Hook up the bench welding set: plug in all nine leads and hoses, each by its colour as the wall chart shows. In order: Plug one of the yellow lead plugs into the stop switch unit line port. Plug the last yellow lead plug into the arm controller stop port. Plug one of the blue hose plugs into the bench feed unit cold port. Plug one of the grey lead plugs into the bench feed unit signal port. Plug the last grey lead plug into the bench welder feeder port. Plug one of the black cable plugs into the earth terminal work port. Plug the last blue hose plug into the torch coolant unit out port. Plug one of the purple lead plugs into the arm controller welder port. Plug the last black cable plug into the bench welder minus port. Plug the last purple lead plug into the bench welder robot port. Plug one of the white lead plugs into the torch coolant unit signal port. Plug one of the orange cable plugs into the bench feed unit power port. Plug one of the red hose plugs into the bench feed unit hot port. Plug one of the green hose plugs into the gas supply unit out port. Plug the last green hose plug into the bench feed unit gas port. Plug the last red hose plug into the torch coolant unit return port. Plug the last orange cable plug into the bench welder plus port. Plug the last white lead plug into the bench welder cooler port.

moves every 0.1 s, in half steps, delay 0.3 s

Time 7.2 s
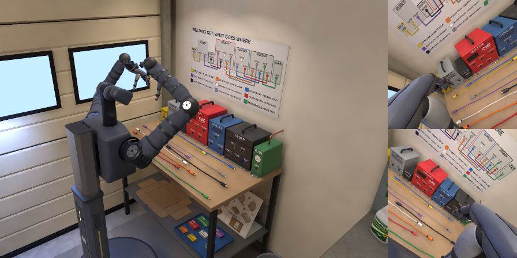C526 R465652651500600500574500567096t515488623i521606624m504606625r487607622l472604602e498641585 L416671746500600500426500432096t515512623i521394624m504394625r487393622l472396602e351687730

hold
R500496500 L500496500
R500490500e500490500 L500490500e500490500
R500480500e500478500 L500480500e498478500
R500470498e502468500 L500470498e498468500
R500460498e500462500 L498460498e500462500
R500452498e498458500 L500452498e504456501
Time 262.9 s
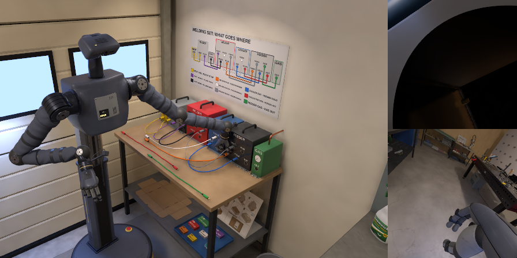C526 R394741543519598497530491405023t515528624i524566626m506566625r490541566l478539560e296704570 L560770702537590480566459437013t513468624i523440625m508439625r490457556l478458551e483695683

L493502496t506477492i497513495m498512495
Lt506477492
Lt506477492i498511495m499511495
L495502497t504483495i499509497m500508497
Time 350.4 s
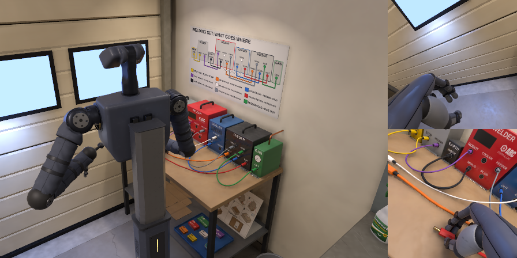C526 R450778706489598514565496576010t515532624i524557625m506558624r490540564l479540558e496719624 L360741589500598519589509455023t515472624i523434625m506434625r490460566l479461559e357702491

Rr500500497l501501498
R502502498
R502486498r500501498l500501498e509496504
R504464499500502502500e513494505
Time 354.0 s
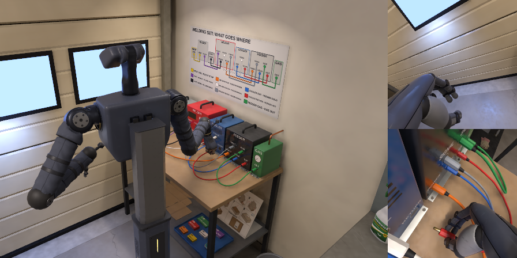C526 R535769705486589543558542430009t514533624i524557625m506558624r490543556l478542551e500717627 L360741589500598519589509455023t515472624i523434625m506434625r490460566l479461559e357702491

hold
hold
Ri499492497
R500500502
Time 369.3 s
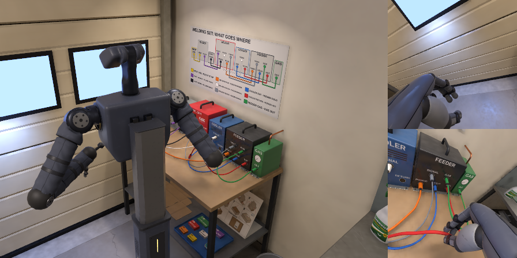C526 R515734651498599512599501511003t516536626i526552626m508555627r490543556l478542551e529701572 L360741589500598519589509455023t515472624i523434625m506434625r490460566l479461559e357702491

hold
hold
hold
hold
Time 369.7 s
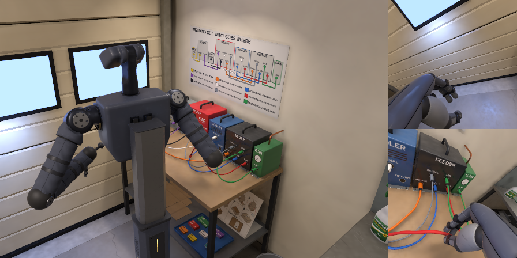C526 R515734651498599512599501511003t516536626i526552626m508555627r490543556l478542551e529701572 L360741589500598519589509455023t515472624i523434625m506434625r490460566l479461559e357702491

hold
hold
hold
hold
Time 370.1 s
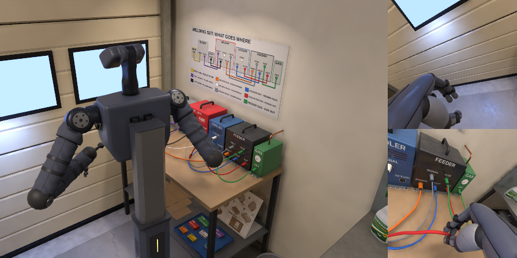C526 R515734651498599512599501511003t516536626i526552626m508555627r490543556l478542551e529701572 L360741589500598519589509455023t515472624i523434625m506434625r490460566l479461559e357702491

hold
hold
hold
hold
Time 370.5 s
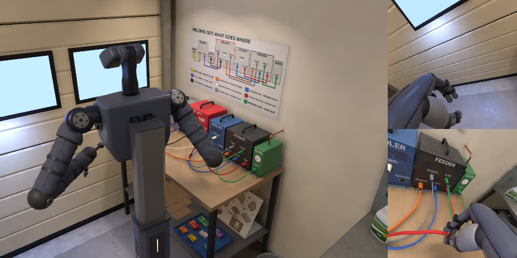C526 R515734651498599512599501511003t516536626i526552626m508555627r490543556l478542551e529701572 L360741589500598519589509455023t515472624i523434625m506434625r490460566l479461559e357702491

R485502511500486498500
R468504521500470498500
R462506524500466500500
R462510522500466500500
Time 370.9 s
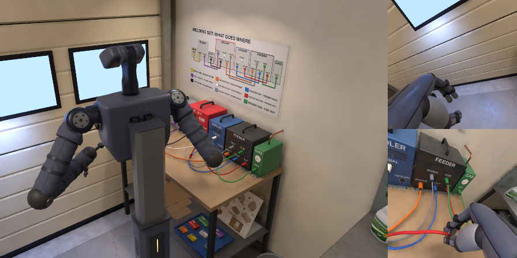C526 R515734651498599512599500512003t516536626i526552626m508555627r490543556l478542551e529701573 L360741589500598519589509455023t515472624i523434625m506434625r490460566l479461559e357702491

R462518524500466500500e520490521
R460528522500466500500e519490523
R460540522500466502500e514494522
R460550524500468502500e508498520
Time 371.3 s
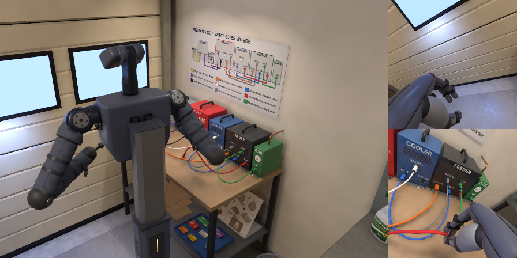C526 R508735655496599511594499534003t516536626i526552626m508555627r490543556l478542551e532700576 L360741589500598519589509455023t515472624i523434625m506434625r490460566l479461559e357702491

R463566520498472500500e501504521
R469582518498478500500e494512519
R479592512498486498500e485520513
R488594506497494497500e477524511
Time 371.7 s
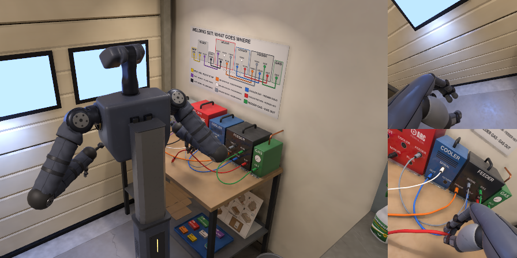C526 R499744661494599509582500557003t516536626i526552626m508555627r490543556l478542551e535699581 L360740589500598519589509455023t515472624i523434625m506434625r490460566l479461559e357702491

R493588503495498497500e473524510
R495580503495500497500e473524510
R498564502497502497500e477520511
R500544500497500497500
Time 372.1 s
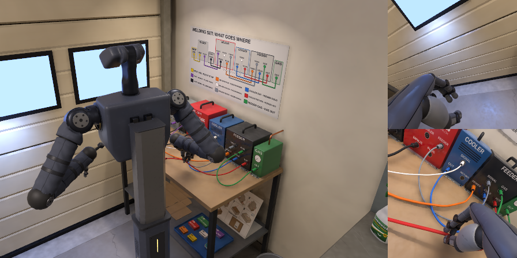C526 R494764663495600506575500566003t517536626i526552626m508555627r490543556l478542551e532703585 L360741589500598519589509455023t515472624i523434625m506434625r490460566l479461559e357702491

R500522500
hold
hold
hold
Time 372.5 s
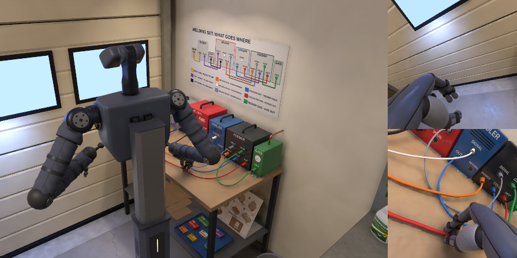C526 R493778664498600503575500566003t516536626i526552626m508554627r490543556l478542551e527707587 L360741589500598519589509455023t515472624i523434625m506434625r490460566l479461559e357702491

hold
hold
Rt500521493i496491497m498490495r500500501l500499501
Rt499509496i498501499m499499497r500499504l501498503
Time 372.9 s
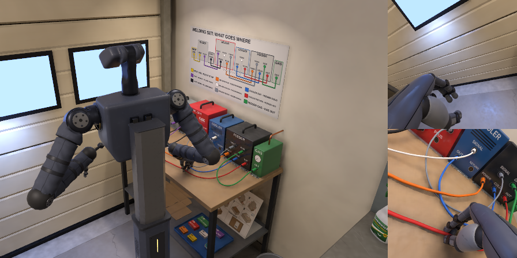C526 R493778664498600503575499566003t516536626i526552626m508555627r490543556l478542551e527707587 L360741588500598519589509455023t515472624i523434625m506434625r490460566l479461559e357702491

Rt499496498i499510499m499508498r500498508l500499505
Rt499492498i500513500m499511499r500498507l501498506
Rt499491499i501516499m499510500
Ri500513498r500500502l501499503
Ri499509498r500500502l500500502
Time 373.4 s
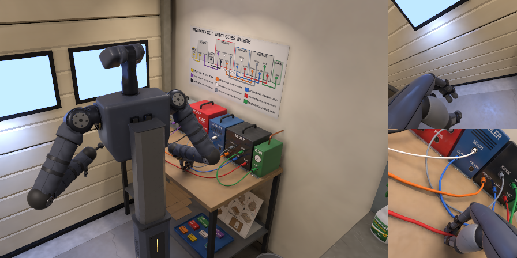C526 R493778664498600503575500566005t516535625i524554627m507558625r490541560l478540554e527707587 L360741589500598519589509455023t515472624i523434625m506434625r490460566l479461559e357702491

Rt500499501i499503500
Rt500502500i500503501
R502500498t501509498i500498500m500498499r500500498l500500499
R502488498t502516496i500494499m500494498r500500497l501500497
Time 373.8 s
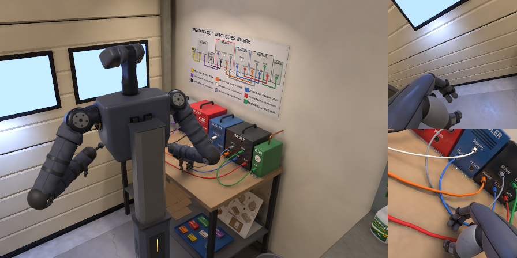C526 R493779664498600503575500566026t515527624i523570624m506566625r490540566l479539559e527707587 L360741589500598519589509455023t515472624i523434625m506434625r490460566l479461559e357702491

R500468500t502516496i499492499m500493498
R490448508t501510497r500500497l501501497
R475436519503498503500t499486503i501500501m500505502r500500502l500500502
R455444535507492506500i501502502r500500502l500500502e495508532
